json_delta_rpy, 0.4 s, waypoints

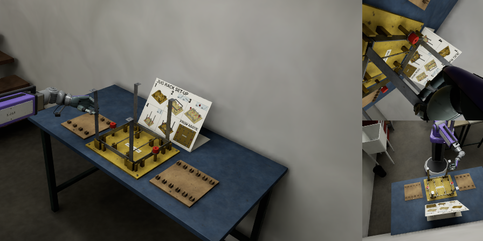R 615 205 219, 45 -89 -13, 85 46 -24, 0, tips 16 41 121, 21 57 122, 4 53 123, -12 54 119, -27 54 107. Base. Camera 181 -1306 1105, 46 73 -50, 87 -49 9

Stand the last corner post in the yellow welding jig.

{"arm": {"position": {"x": 5.7, "y": 1.9, "z": -5.3}, "rotation": {"roll": 0.0, "pitch": 0.1, "yaw": -0.1}, "thumb": {"thumb_x": -2.0, "thumb_y": 10.3, "thumb_z": -4.5}, "index": {"index_x": -0.3, "index_y": -4.7, "index_z": -1.3}, "middle": {"middle_x": 0.4, "middle_y": -6.0, "middle_z": -2.9}, "ring": {"ring_x": 0.0, "ring_y": 0.2, "ring_z": 0.1}, "little": {"little_x": -0.8, "little_y": -0.2, "little_z": 0.4}}}
